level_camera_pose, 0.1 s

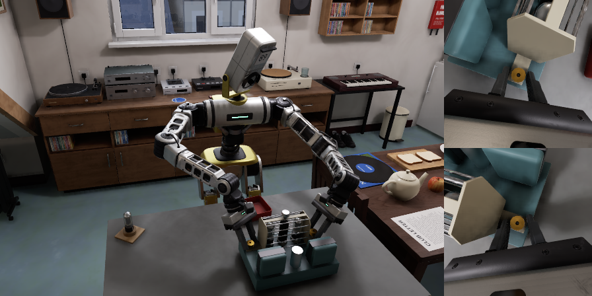R 101 779 809, 36 86 -35, -71 0 -71, 33. L 331 780 868, -46 86 -21, -42 0 91, 33. Base. Camera 856, 1 47 88, 100 -1 0
R525695452536586465429500429033 L583695467454586479458500591033 B500500500

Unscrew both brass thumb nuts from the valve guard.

R525695452541587472444500417000 L583695467460587471441500581000
